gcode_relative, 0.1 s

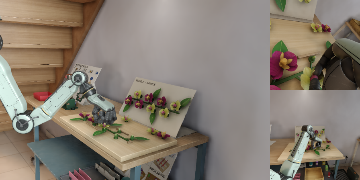R 613 -107 58, 1 0 -100, 87 -49 1, 1, tips 22 40 127, 25 67 129, 8 53 76, -13 51 68. Camera 425 -1309 481, 26 95 -19, 96 -26 5

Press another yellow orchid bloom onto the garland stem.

G91 G1 X-0.3 Y-0.1 Z4.3 A0.0 B0.0 C0.0 S0.2
